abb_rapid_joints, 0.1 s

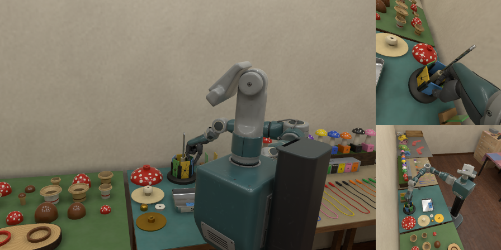R joints 110 79 -115 99 101 -44 -9, 552 -344 101, 6 7 -100, 90 42 9, 4, tips 15 33 125, 16 61 125, 7 44 69, -10 41 62, -22 40 56. Torso joints 593. Base. Camera -314 581 653, 67 -68 -29, -70 -71 5
MoveAbsJ [110.4,78.9,-114.6,98.7,101.4,-43.6,-9.2], vmax, fine, tool0;
g_MoveTo 3.8;
Set_thumb [15.1,33.3,124.9];
Set_index [15.6,60.7,125.4];
Set_middle [6.6,43.6,69.3];
Set_ring [-10.3,41.3,61.7];
Set_little [-21.7,40.3,56.1];
Set_torso [592.6];
Set_base [0.0,0.0,0.0];

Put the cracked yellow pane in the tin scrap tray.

g_MoveTo 6.3;
Set_thumb [15.2,31.8,124.9];
Set_index [15.4,62.3,125.5];
Set_middle [6.6,43.6,71.3];
Set_ring [-10.3,41.3,63.7];
Set_little [-21.5,39.6,58.4];
